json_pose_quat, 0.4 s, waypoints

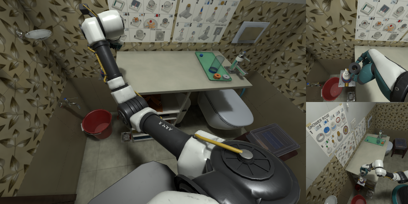R 720 -187 162, 36 35 -87, 70 -71 0, 23, tips 16 21 124, 16 73 126, 6 45 63, -10 43 56, -22 42 50. Base. Head -34 45. Camera 125 -49 474, 48 -39 -78, -55 -83 7
{"arm": {"position": [0.720, -0.187, 0.162], "rotation": [0.098, -0.894, -0.366, -0.239], "gripper": 0.023, "thumb": [0.016, 0.021, 0.124], "index": [0.016, 0.073, 0.126], "middle": [0.006, 0.045, 0.063], "ring": [-0.010, 0.043, 0.056], "little": [-0.022, 0.042, 0.050]}, "base": [0.000, 0.000, 0.000], "head": [-0.594, 0.787]}

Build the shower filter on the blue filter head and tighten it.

{"arm": {"position": [0.744, -0.161, 0.122], "rotation": [0.100, -0.893, -0.370, -0.237], "gripper": 0.008, "thumb": [0.017, 0.035, 0.121], "index": [0.017, 0.059, 0.123], "little": [-0.021, 0.040, 0.051]}, "base": [0.000, 0.001, 0.000], "head": [-0.589, 0.786]}
